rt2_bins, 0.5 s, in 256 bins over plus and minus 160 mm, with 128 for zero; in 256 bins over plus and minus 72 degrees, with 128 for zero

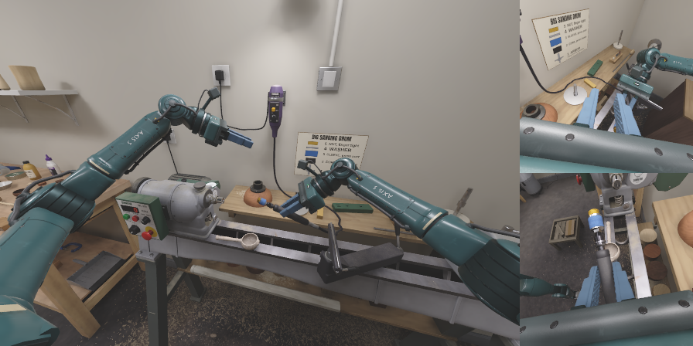R 558 92 172, -15 72 -68, 98 19 -1, 20. L 583 220 372, 45 -77 -44, -87 -50 -1, 25. Base. Head 18 26. Camera 117 29 512, 86 28 -43, 31 -95 0

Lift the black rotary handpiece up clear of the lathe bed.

0 167 99 140 108 125 116 255 211 121 171 123 125 183 198 128 128 128 128 128
